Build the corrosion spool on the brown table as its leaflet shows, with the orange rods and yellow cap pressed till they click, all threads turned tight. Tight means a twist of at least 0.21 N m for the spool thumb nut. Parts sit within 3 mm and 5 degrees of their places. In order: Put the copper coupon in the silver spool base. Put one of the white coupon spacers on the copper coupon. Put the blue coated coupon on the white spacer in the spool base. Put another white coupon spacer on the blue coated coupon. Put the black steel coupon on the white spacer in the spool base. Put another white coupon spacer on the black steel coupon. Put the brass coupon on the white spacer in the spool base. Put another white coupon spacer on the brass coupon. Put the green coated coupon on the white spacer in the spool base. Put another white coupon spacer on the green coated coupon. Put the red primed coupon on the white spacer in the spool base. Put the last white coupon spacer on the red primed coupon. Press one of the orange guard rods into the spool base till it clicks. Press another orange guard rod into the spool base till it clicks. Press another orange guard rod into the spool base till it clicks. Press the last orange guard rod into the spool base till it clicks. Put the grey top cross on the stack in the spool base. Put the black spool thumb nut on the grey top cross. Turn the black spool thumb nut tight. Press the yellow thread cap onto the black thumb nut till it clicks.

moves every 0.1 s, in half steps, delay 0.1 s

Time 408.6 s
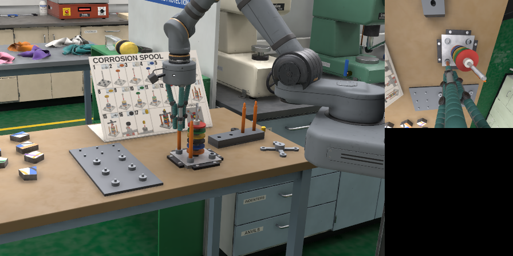C519 R493622620502600500595498470010e529511595

R501522502
hold
R500524500
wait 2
R500510500
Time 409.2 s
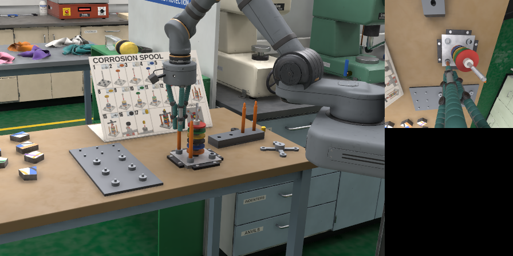C519 R493623620501600500595499470010e529512596

R500500500
R500498500
R501496502
hold
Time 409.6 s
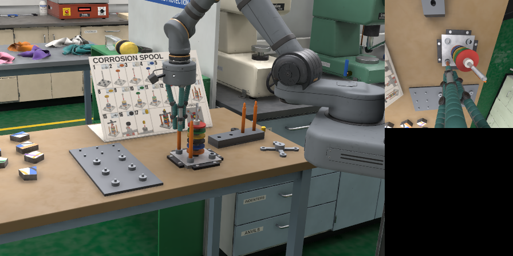C519 R493623620502600500595498470010e529511595

hold
R500494500502500499519
hold
R500494500
R500494500
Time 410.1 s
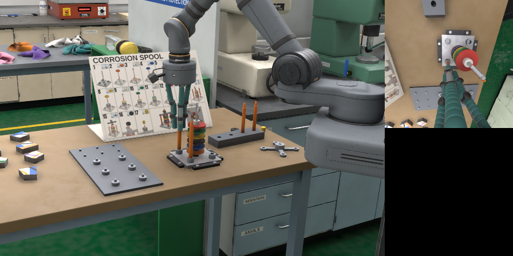C519 R493622620502600500595498470022e530511595

R505476504500498500500
R514456510498496501500
R539452531498494501500
R563460551500492500500
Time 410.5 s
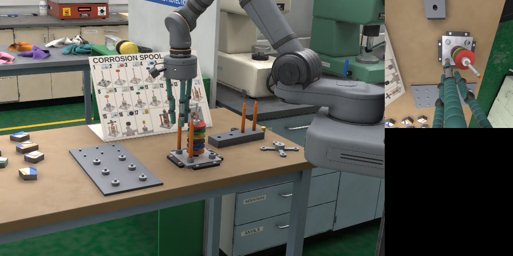C519 R494617621502600500596499471029e533509594

R578470565500492500500
R581472565498492501500
R581474565498492501500
R582476567499492498500
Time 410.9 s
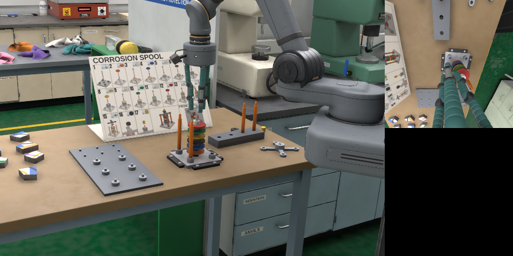C519 R512608635500600500598500478029e548502601

R582482567499492498500
R582490567500492500500
R585500567500492500500
R582508567500492500500
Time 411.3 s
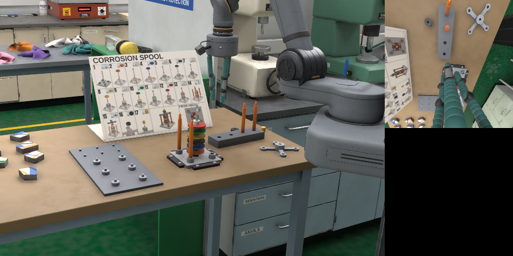C519 R527605647500600500599500483029e556501606

R576516561500492500500
R564520552502494499500
R546518536502496499500
R528512522
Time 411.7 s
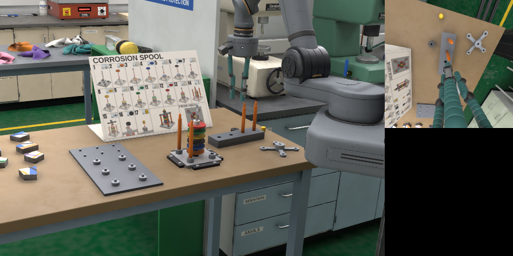C519 R545608661500600500599500489029e565502617

R513504511
hold
R500500500
hold
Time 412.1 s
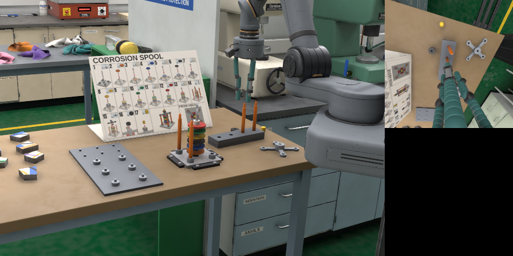C519 R548609663500600500599500490029e566503618

R500504500
R500520500
R499540498
R499550498
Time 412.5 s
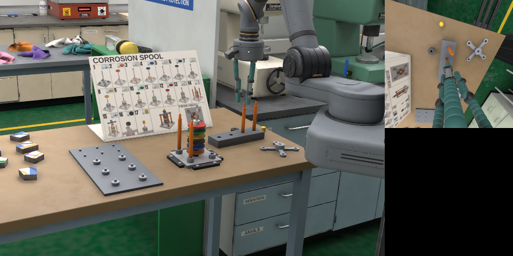C519 R548614663500600500599500490029e565504620

R500550500
R500546500
R500538500
R502522499
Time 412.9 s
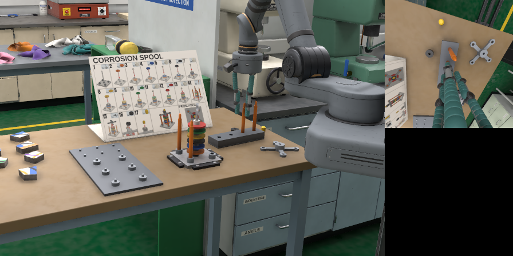C519 R547624663500600500599500490029e562508625

R502508499
R500500500
hold
R500500500500500500477
R500500500
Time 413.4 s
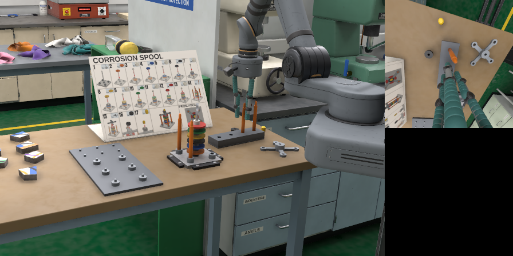C519 R548625663500600500599500490029e562508625

hold
hold
hold
hold
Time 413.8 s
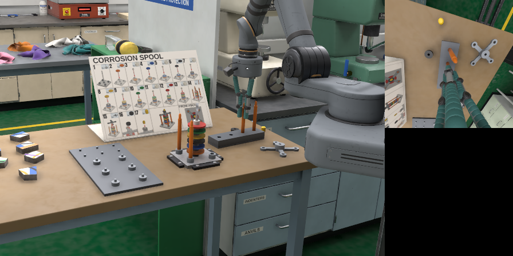C519 R548625663500600500599500490011e562508625

hold
hold
R500496500500498500500
R500474500500490500500
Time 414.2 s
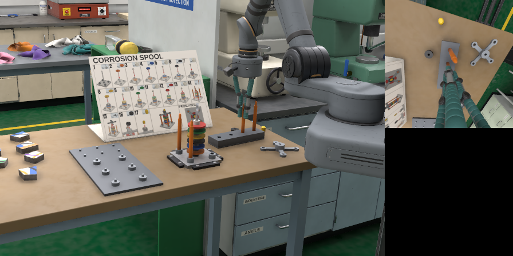C519 R548625663500600500599500490010e562508625

R498454497500480500500
R486452473500472500500
R470462448498466501500
R458472427500462500500
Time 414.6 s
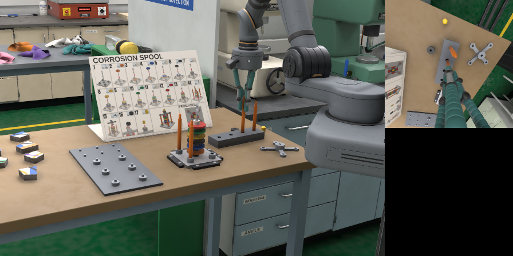C519 R546616660500600500600500506010e563503617

R453480418499462498500
R453486413499464498500
R453490413497464500500
R454494415498462501500
